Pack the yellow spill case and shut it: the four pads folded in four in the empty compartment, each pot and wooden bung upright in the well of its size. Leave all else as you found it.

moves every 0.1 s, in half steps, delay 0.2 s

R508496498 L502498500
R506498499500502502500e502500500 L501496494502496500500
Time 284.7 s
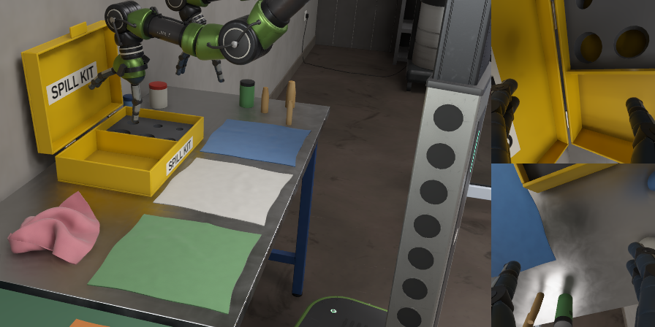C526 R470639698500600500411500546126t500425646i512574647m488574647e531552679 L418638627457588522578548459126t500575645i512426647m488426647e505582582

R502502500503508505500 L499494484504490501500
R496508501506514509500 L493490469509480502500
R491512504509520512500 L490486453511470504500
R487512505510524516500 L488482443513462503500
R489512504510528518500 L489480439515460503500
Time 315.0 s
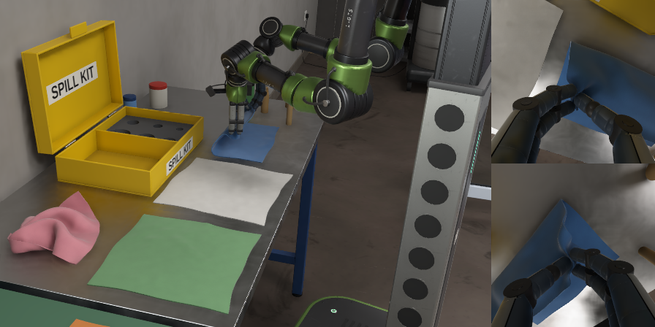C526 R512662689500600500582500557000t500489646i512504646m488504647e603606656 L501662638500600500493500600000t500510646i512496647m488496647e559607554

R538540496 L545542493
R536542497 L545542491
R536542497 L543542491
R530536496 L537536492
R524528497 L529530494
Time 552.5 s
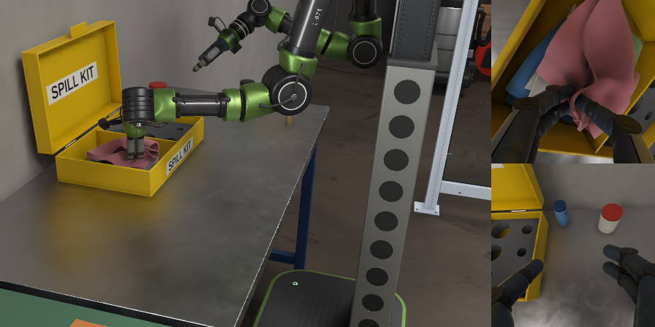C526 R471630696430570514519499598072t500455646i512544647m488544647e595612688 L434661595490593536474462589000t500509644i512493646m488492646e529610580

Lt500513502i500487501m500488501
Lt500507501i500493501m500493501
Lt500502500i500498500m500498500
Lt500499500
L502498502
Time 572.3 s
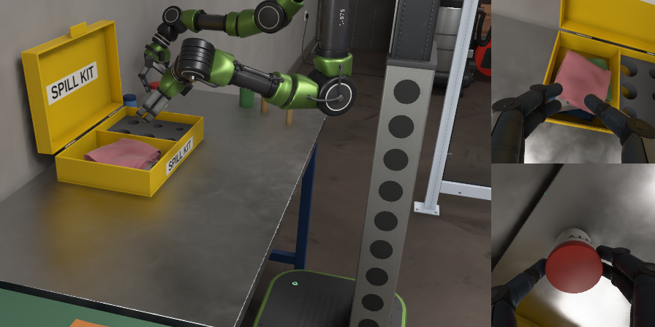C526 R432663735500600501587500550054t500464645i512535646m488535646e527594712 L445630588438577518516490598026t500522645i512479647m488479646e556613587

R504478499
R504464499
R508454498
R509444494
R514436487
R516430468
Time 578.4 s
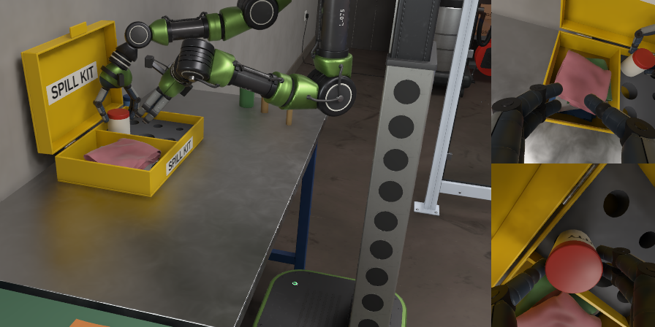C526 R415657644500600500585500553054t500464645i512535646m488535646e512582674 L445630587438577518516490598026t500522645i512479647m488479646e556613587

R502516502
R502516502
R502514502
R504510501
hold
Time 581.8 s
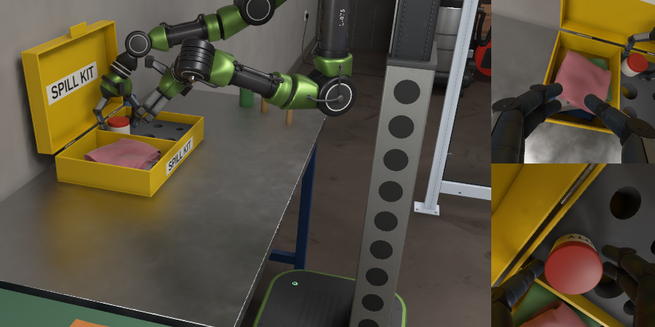C526 R415662644500600500585500553068t500456645i512542647m488542647e510580674 L445630587438577518516490598026t500522645i512479647m488479646e556613587

R505464503
R507454503
R511446504
R524440509
R541442518
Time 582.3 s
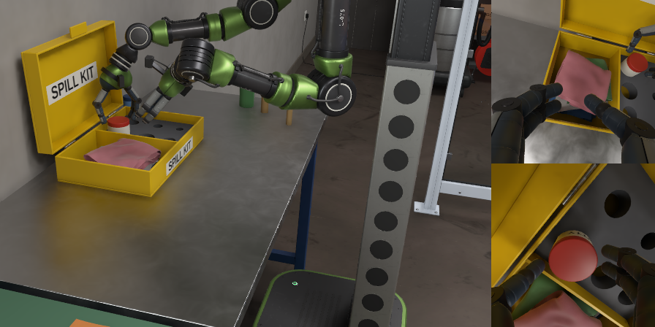C526 R415654645500600500585500553069t500456645i512542647m488542647e513583675 L445630587438577518516490598026t500522645i512479647m488479646e556613587

R558448535
R572458550
R583470566
R588478580500502500500
R590484588
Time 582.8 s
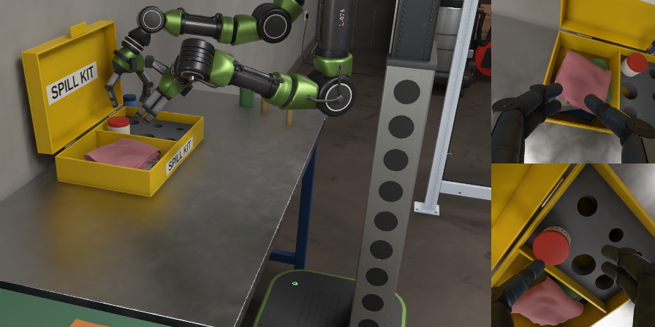C526 R426644652499600500585500553069t500456645i512542647m488542647e526595679 L445630587438577518516490598026t500522645i512479647m488479646e556613587

R589488594
R585490597500502498500
R584492599
R584494599500502498500
R584496599
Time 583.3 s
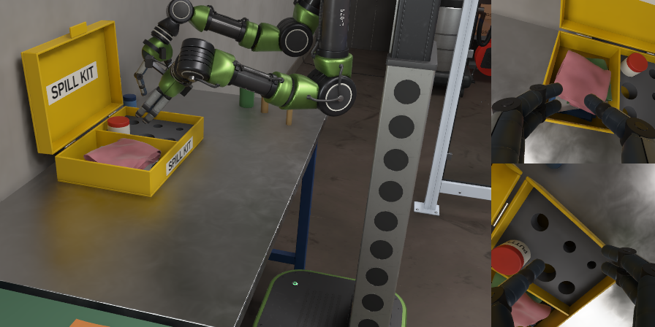C526 R444642670499600500586501552069t500456645i512542647m488542647e544606688 L445630588438577518516490598026t500522645i512479647m488479646e555613587

R584498599502502500500
R584498599
R585500597
R583500597500502498500
R583500597
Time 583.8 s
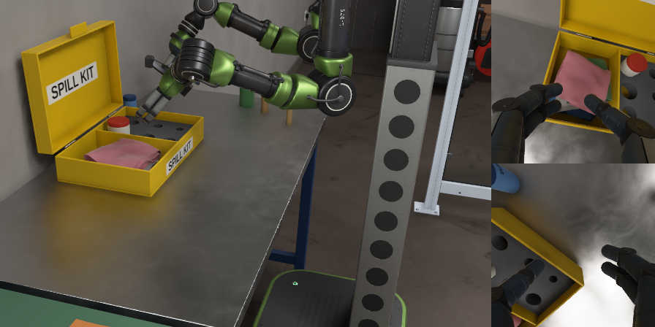C526 R463641693499600500586501551069t500456645i512542647m488542647e560611693 L445630588438577518516490598026t500522645i512479647m488479646e555613587

R582500597
R582502599
R582504599
R582504599
R583506597
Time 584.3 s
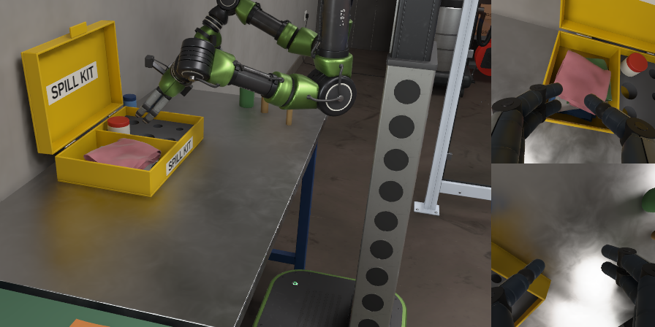C526 R478642711499600499586501550069t500456645i512542647m488542647e572613694 L445630588438577518516490598026t500522645i512479647m488479646e555613587

R583506595502500500500
R583508593
R582510589
R578514582
R570524569
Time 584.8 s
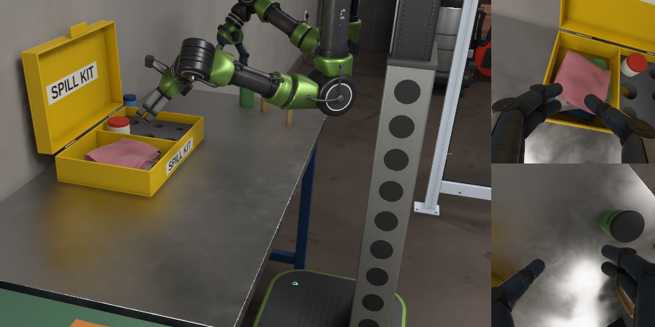C526 R495643731499600500586501550069t500456645i512542647m488542647e578613692 L445630588438577518516490598026t500522645i512479647m488479646e555613587

R561532557
R550532543
R537526531
R524516517
hold
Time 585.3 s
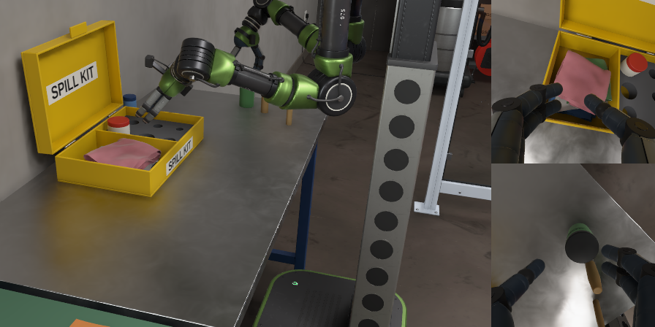C526 R508650743499600500586501550069t500456645i512542647m488542647e580613691 L445630588438577518516490598026t500522645i512479647m488479646e555613587

R505502503
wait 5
R502500498
hold
hold
hold
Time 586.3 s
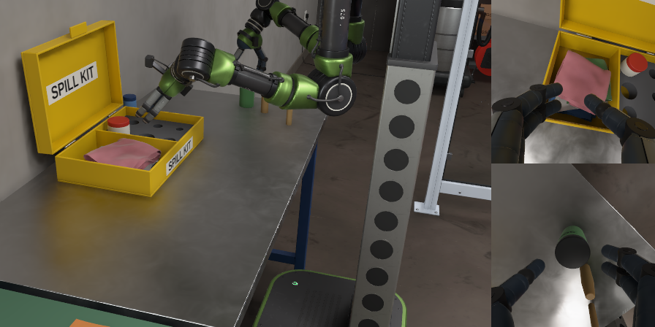C526 R508650744500600500586500550069t500456645i512542647m488542647e581613690 L445630588438577518516490598026t500522645i512479647m488479646e555613587

R502504500t500501501
R502512500t500505500i500497500m500497500
R500524500t500502500i500498500m500498500
R500532500t500505500i500496500m500496500
R500538500t500499500i500499500m500499500
R502538500t500499500
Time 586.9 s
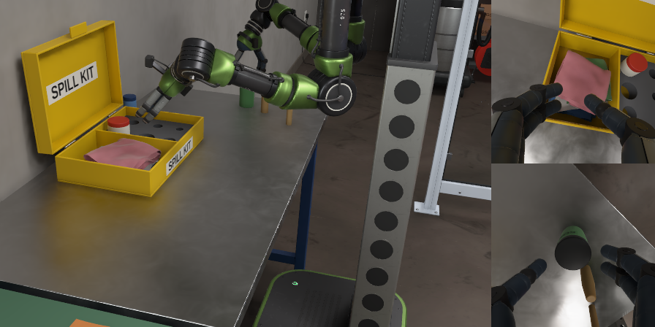C526 R508653744500600500586500550064t500459645i512541647m488540647e581613690 L445630588438577518516490598026t500522645i512479647m488479646e555613587

R502534500m500501500
R502526500
R502516500
hold
hold
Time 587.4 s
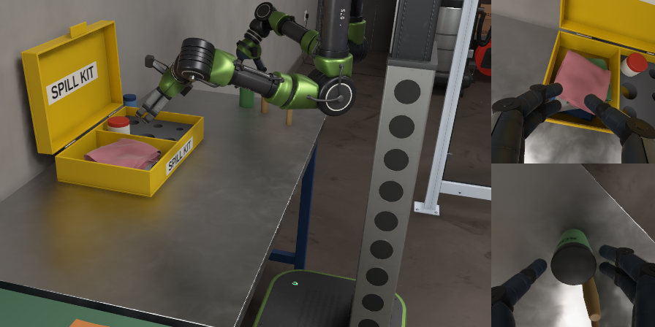C526 R508660744500600500586500550064t500459645i512540647m488540647e581613689 L445630588438577518516490598026t500522645i512479647m488479646e555613587

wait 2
Rt500505500i500495500m500495500
hold
Rt500505500i500495500m500495500
Rt500505500i500495500m500495500
Rt500505500i500495500m500495500
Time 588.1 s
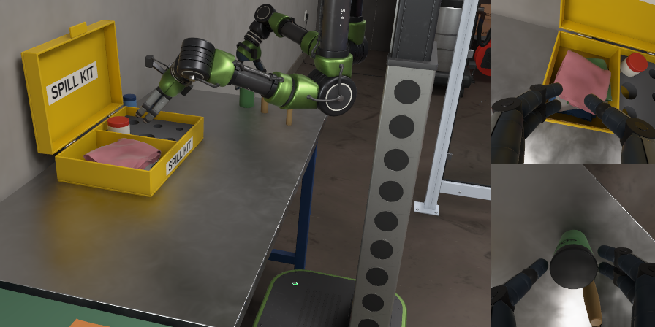C526 R508661744500600500586500550055t500463645i512535647m488535647e582613689 L445630588438577518516490598026t500522645i512479647m488479646e555613587

Rt500505500i500495500m500495500
Rt500505500i500495500m500495500
Rt500499500i500499500m500495500
Rt500504499i500497499m500497499
Rt500511497i500492498m500492498
R502500500t500518495i500487497m500488497
Rt500518495i500487497m500487497
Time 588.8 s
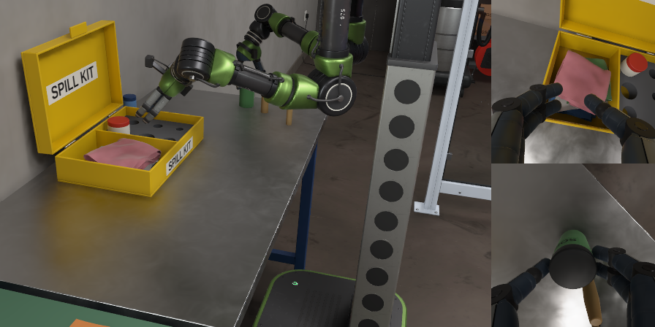C526 R508661744500600500586500550045t500468645i512530646m488530646e582613689 L445630588438577518516490598026t500522645i512479647m488479646e555613587

Ri500486497m500486497
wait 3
R502490500
R502480500
R500466500
R498454500
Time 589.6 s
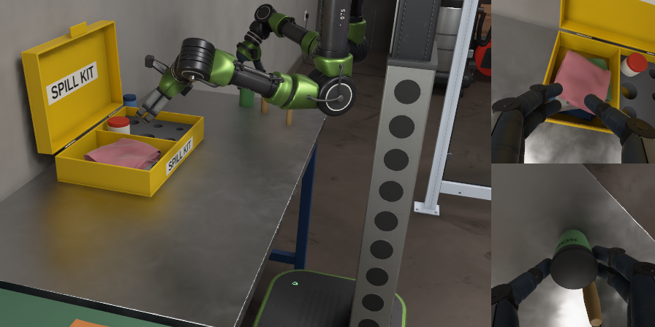C526 R508660744500600500586500550044t500469644i512530646m488530646e581613689 L445630588438577518516490598026t500522645i512479647m488479646e555613587

R493440497
R484432491
R467430478
R452432465
R441440451
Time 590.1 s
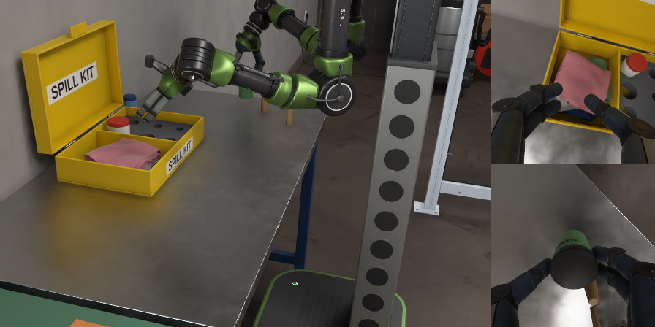C526 R506650743500600500586500550044t500469644i512530646m488530646e579613692 L445630588438577518516490598026t500522645i512479647m488479646e555613587

R434450440498498500500
R430464427
R427476415498496500500
R425484403500494500500
R425488395500494500500
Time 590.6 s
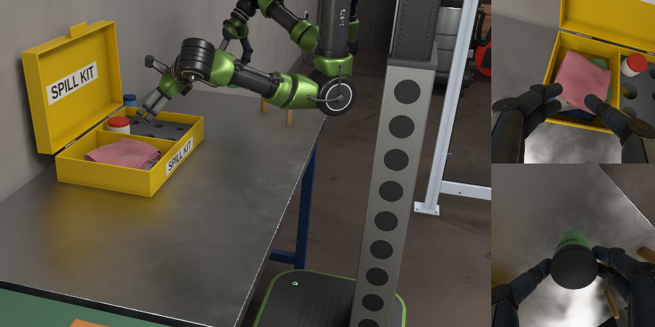C526 R493639732500600500586500551044t500469644i512530646m488530646e574613695 L445630588438577518516490598026t500522645i512479647m488479646e555613587

R426490391500494502500
R426490391498494502500
R428492388498494502500
R430492388498494500500
R432494388498494500500
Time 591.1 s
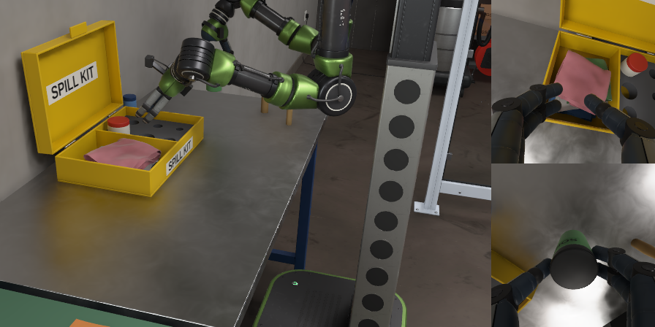C526 R477637711500600501584499555044t500469644i512530646m488530646e567612695 L445630588438577518516490598026t500522645i512479647m488479646e555613587

R432494388498494502500
R433494385498494502500
R435496385498494502500
R435496385500494502500
R438496386500494502500
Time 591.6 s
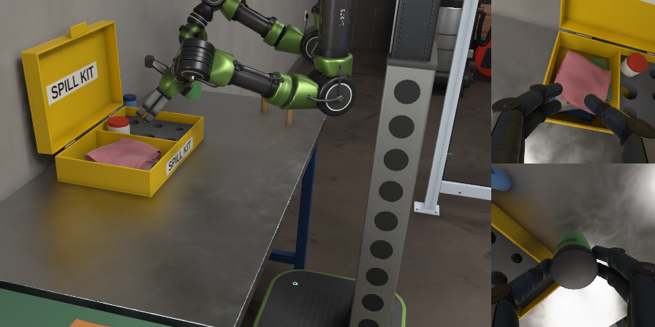C526 R461636685500600500581500558044t500469644i512530646m488530646e556610692 L445630588438577518516490598026t500522645i512479647m488479646e555613587

R441496394500494502500
R447498401498494500500
R450500408
R453502410498496500500
R453504412498496502500
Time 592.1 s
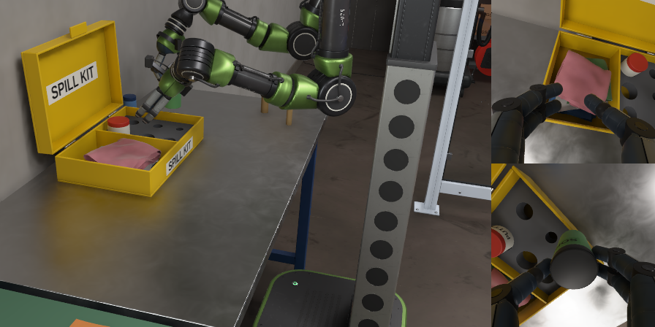C526 R449636665501600500579499562044t500469644i512530646m488530646e543605686 L445630588438577518516490598026t500522645i512479647m488479646e556613587

R455506409498496502500
R455510411498496502500
R458516417500496502500
R469522439500496502500
R482528461
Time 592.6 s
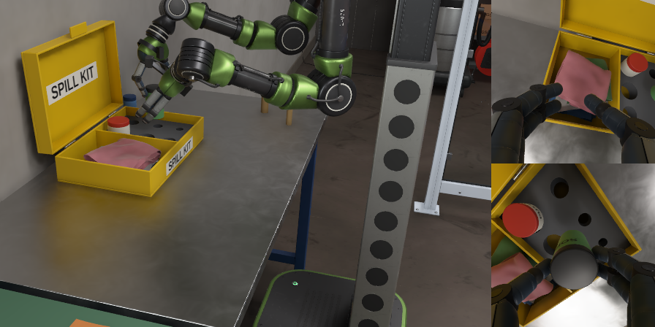C526 R439638646500600500577500564044t500469644i512530646m488530646e533599678 L445630587438577518516490598026t500522645i512479647m488479646e556613587

R492534481
R498536490
R501532496
R502524498
hold
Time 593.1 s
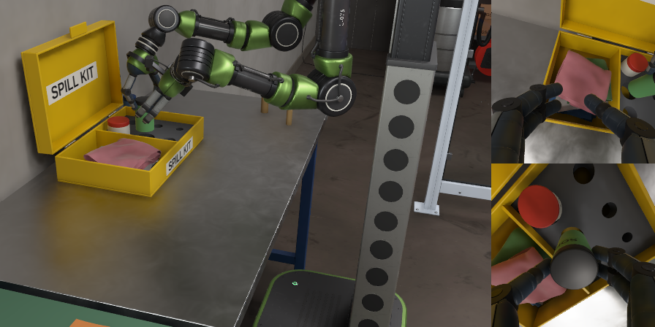C526 R435645639500600500576500565044t500469644i512530646m488530646e531598676 L445630588438577518516490598026t500522645i512479647m488479646e556613587

hold
R502500502
hold
hold
hold
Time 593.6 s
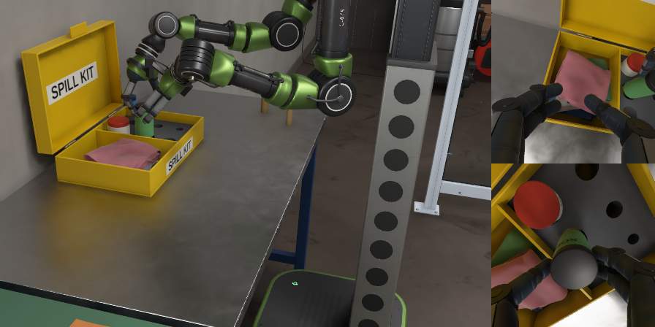C526 R435648639500600500576500565044t500469644i512530646m488530646e531598676 L445630587438577518516490598026t500522645i512479647m488479646e556613587

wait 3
R503500504
R505502503
R505506503
R502508502
R502512502
R502512502
R502516502
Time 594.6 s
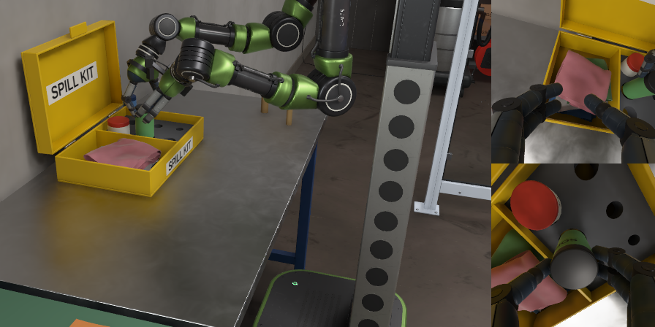C526 R435649639500600500576500565044t500469644i512530646m488530646e531598676 L445630587438577518516490598026t500522645i512479647m488479646e556613587

R502522502
R502526502
R502528502
R502528502
R502526502
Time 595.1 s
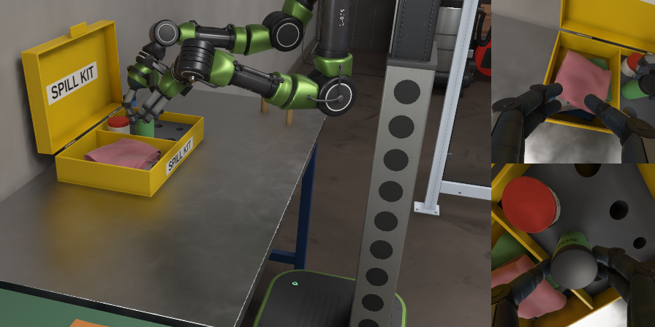C526 R435655639500600500576500565044t500469644i512530646m488530646e531598676 L445630587438577518516490598026t500522645i512479647m488479646e556613587

R502520502
R502514502
R502508502
hold
Rt500516497m500486496
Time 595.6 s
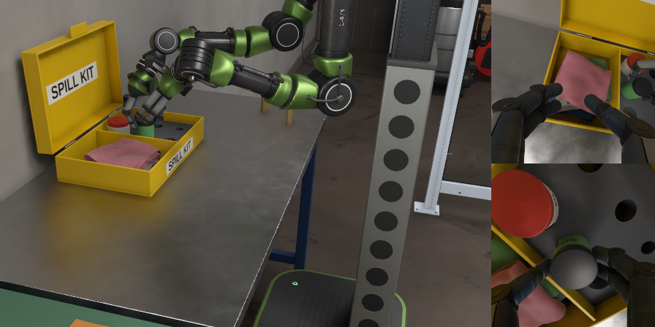C526 R435659639500600500576500565044t500469644i512530646m488530646e531598676 L445630587438577518516490598026t500522645i512479647m488479646e556613587

hold
hold
Rt500508499i500493499m500493499
Rt500500499i500501500m500501500
Rt500499499i500502500m500502500
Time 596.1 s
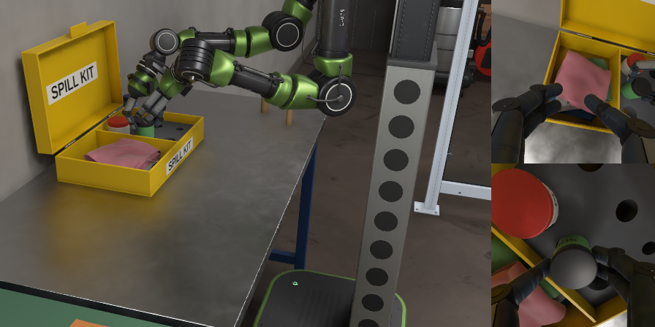C526 R435659639500600500576500565046t500467645i512531647m488531646e531598676 L445630587438577518516490598026t500522645i512479647m488479646e556613587

Rt500498499i500503500m500503500
Rt500497500i500504500m500504500
Rt500495500i500506500m500506500
Rt500495501
Rt500497501
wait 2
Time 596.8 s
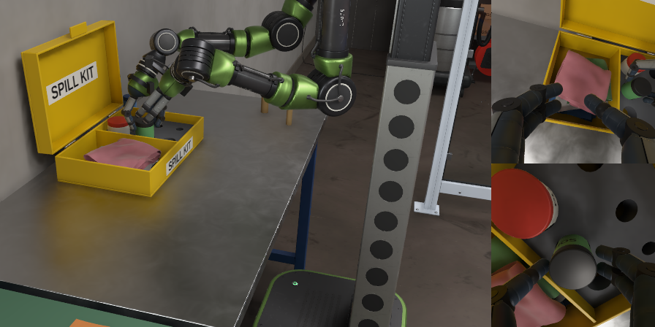C526 R435659639500600500576500565059t500461645i512538647m488538646e531598676 L445630587438577518516490598026t500522645i512479647m488479646e556613587

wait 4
R502492502
R502484502
R504472501
R504462501
R503452505
R502446512500502500500
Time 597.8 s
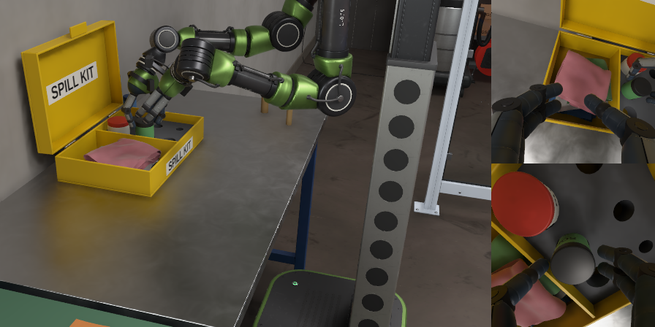C526 R435656639499600500576500565059t500461645i512538647m488538646e531598676 L445630587438577518516490598026t500522645i512479647m488479646e556613587

R502444530
R502448551500504498500
R503460573500508498500
R504472589500510500500
R505484603500512500500
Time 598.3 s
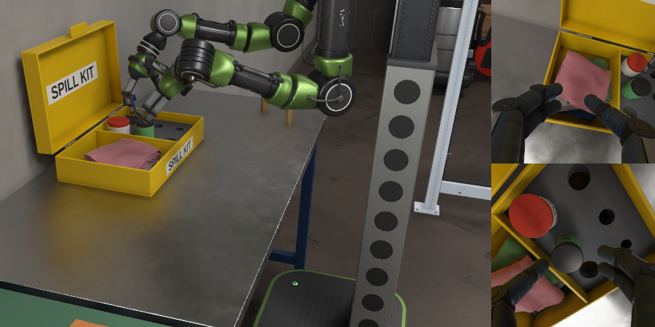C526 R435645648500600500578500562059t500461645i512538647m488538646e532599679 L445630587438577518516490598026t500522645i512479647m488479646e556613587

R507492611500514500500
R508496617500516500500
R506498617500518500500
R502500618500518500500
R494498618502518500500
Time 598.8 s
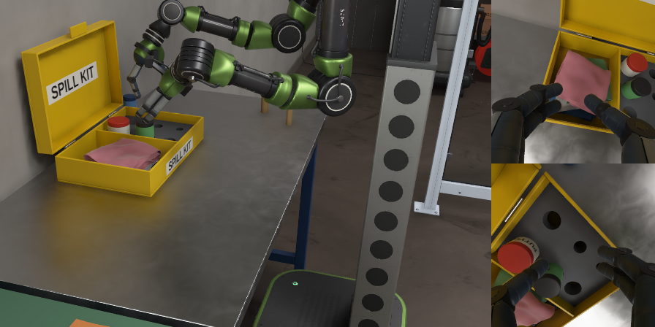C526 R436644668500600499584501555059t500461645i512538647m488538646e536602687 L445630588438577518516490598026t500522645i512479647m488479646e556613587

R480500608502520500500
R463502598502520500500
R450506582500522500500
R441510569500520500500
R438516558500520500500
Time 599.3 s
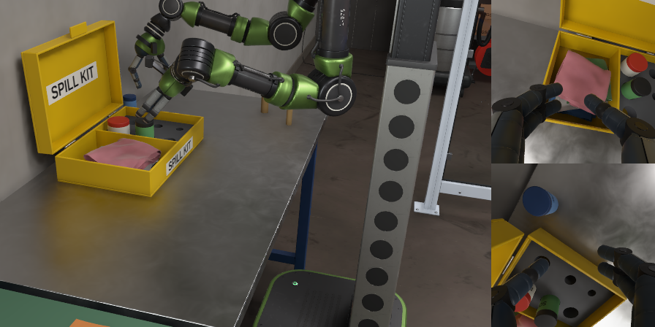C526 R429644691500600500591500541059t500461645i512538647m488538646e532600693 L445630588438577518516490598026t500522645i512479647m488479646e556613587

R438522548500518502500
R443526530
R449528513
R461524500
R472518494
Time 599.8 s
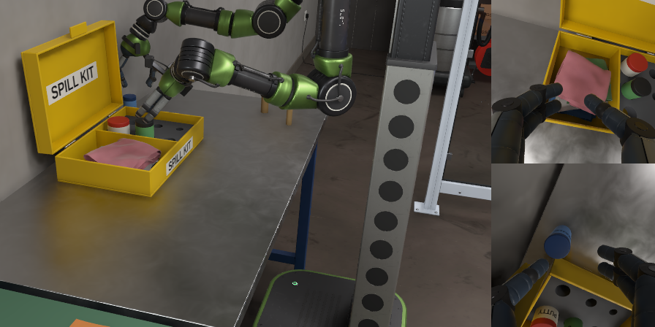C526 R418649699500600499595500532059t500461645i512538647m488538646e521592697 L445630588438577518516490598026t500522645i512479647m488479646e556613587

R485510495
R493504497
hold
hold
hold
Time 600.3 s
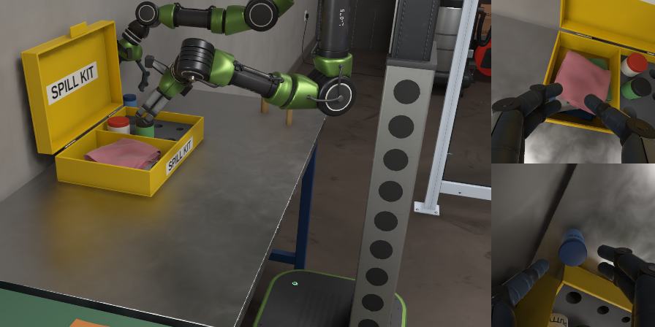C526 R414652698500600500595501532059t500461645i512538647m488538646e517589697 L445630588438577518516490598026t500522645i512479647m488479646e556613587

R502506500500502500500t500503500i500497500m500497500
R502514500t500505500
R502524500t500502500
R502530500502500500500t500506499i500496499m500496499
R502536502t500499500i500499500m500499500
R502536502
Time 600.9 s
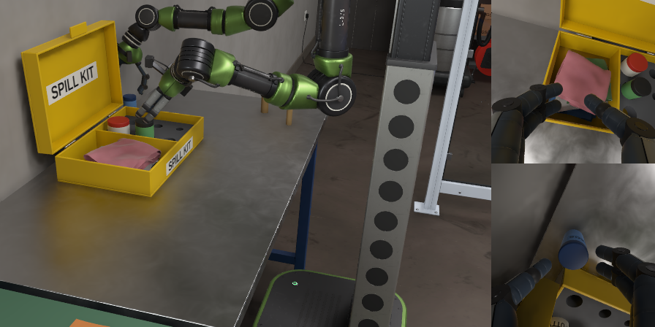C526 R414656698500600500595500531051t500466645i512534646m488534646e516588696 L445630588438577518516490598026t500522645i512479647m488479646e556613587

R504532501i500501501m500501501
R504524501i500501500
R504514501
R502506500
hold
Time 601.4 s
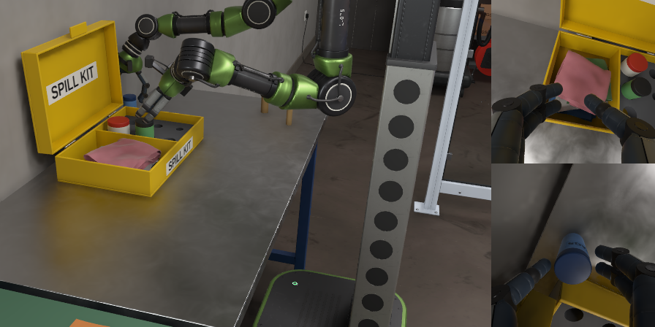C526 R414662698500600501595500531054t500464645i512535647m488535647e515587696 L445630588438577518516490598026t500522645i512479647m488479646e556613587

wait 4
Rt500505500i500495500m500495500
hold
Rt500505500m500495500
Rt500505500i500495500m500494500
Rt500505500i500495500m500494500
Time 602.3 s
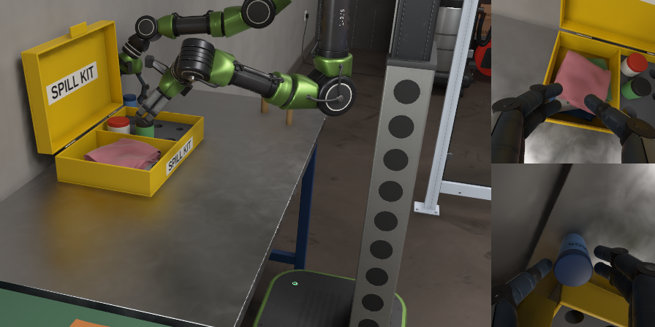C526 R414662698500600501595500531045t500468645i512531646m488531647e515586696 L445630588438577518516490598026t500522645i512479647m488479646e556613587

Rt500505500i500495500m500494500
Rt500505500i500495500m500494500
Rt500499500i500495500m500499500
Rt500503499i500498500m500497499
Rt500511497i500494498m500492497
Rt500518494i500490497m500487496
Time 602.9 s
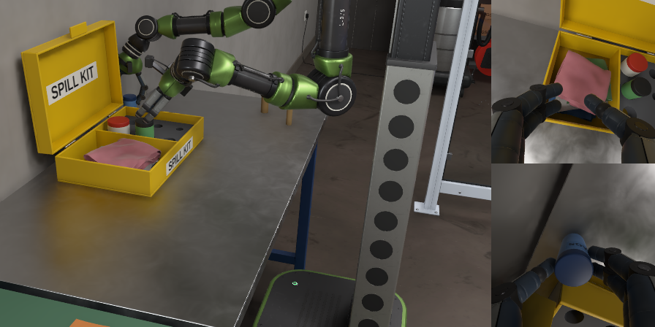C526 R414662698500600501595500531037t500471646i512525647m488525647e515586696 L445630588438577518516490598026t500522645i512479647m488479646e556613587

Rt500519494i500488496m500486496
Ri500487496
Rm500485496
hold
hold
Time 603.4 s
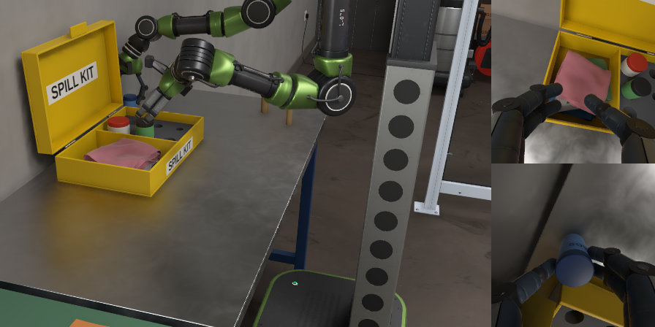C526 R414662698500600501595500531033t500474645i512525646m488525647e515587696 L445630588438577518516490598026t500522645i512479647m488479646e556613587

R504490501
R504480501
R507466503
R511456502
R521442502500496500500
R533432499500492500500
R551430498500488498500
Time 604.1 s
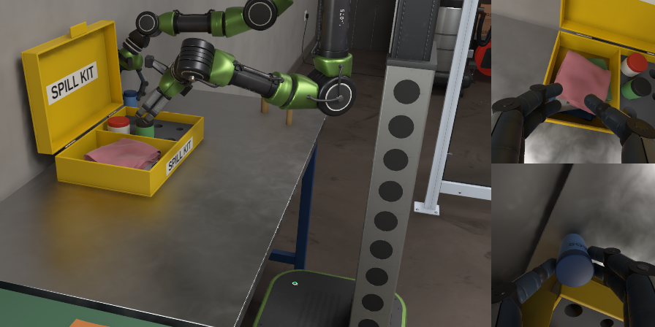C526 R415656698500600501595500532033t500474645i512525646m488525647e518589696 L445630588438577518516490598026t500522645i512479647m488479646e556613587

R566432492500484498500
R579442486500482498500
R587454476500480500500
R593466456500478500500
R597476435500478498500
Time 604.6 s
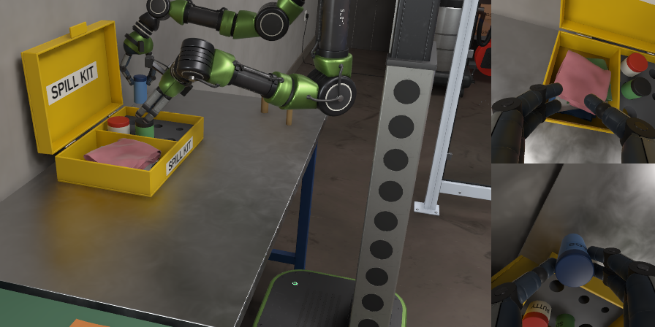C526 R428643696500600501591500542033t500474645i512525646m488525647e529598696 L445630588438577518516490598026t500522645i512479647m488479646e556613587

R596484419500476498500
R589488408500478498500
R581492399500478498500
R572494395500478498500
R558496394498478498500
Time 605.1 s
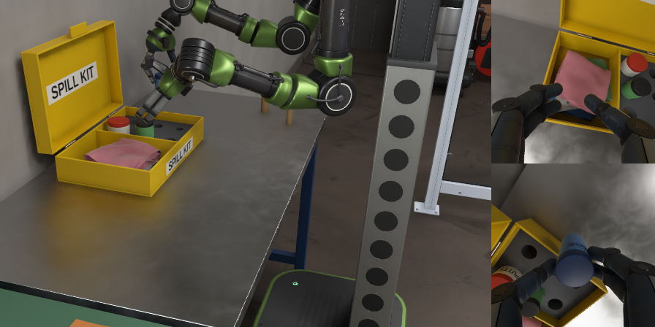C526 R444639682500600501584500554033t500474645i512525646m488525647e544606691 L445630588438577518516490598026t500522645i512479647m488479646e556613587

R542498395498482498500
R526502397498484498500
R514502399500488500500
R504504401500490500500
R498506402500490500500
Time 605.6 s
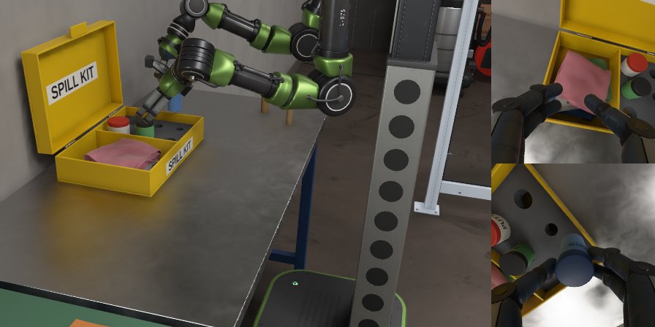C526 R454639660500600500576499565033t500474645i512525646m488525647e549607685 L445630588438577518516490598026t500522645i512479647m488479646e555613587

R494512403498490500500
R491516406498488500500
R491522426
R494526450
R497530474
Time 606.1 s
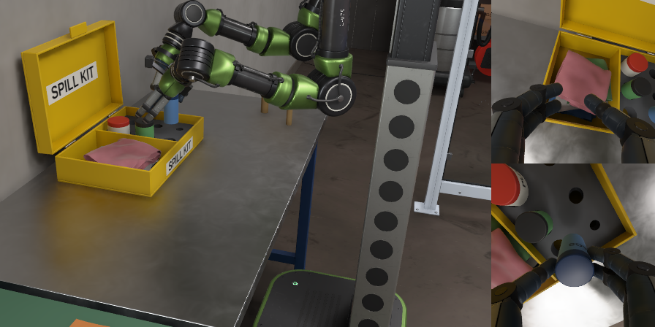C526 R452642640501600501570499571033t500474645i512525646m488525647e544605679 L445630587438577518516490598026t500522645i512479647m488479646e555613587

R499532484
R500530492
R501524496
hold
R502506500
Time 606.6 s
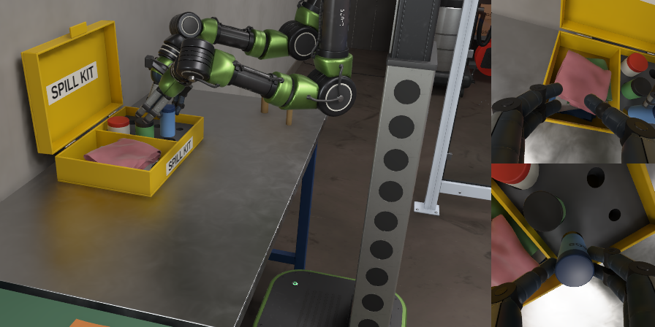C526 R451649634501600500570499572033t500474645i512525646m488525647e543604677 L445630588438577518516490598026t500522645i512479647m488479646e556613587

hold
hold
hold
R503500504
R505502503
R505506503
